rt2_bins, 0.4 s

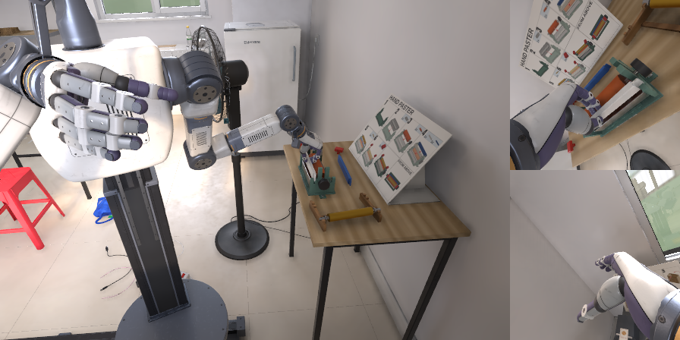R 473 84 581, 42 88 -22, 91 -38 19, 96, tips 15 -12 123, 21 106 124, 4 106 125, -13 107 122, -28 104 102. L -50 643 92, -29 7 -96, -34 -94 4, 8, tips 15 -35 124, 24 -58 126, 7 -58 126, -10 -42 56, -22 -42 51. Camera 798 62 685, -78 32 -53, 40 92 -3

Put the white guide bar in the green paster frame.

0 128 128 128 128 128 128 0 128 128 128 128 128 128 128 128 128 128 128 128 128 128 128 129 131 139 128 127 127 210 128 137 129 129 120 129 128 121 129 128 129 129 128 128 128
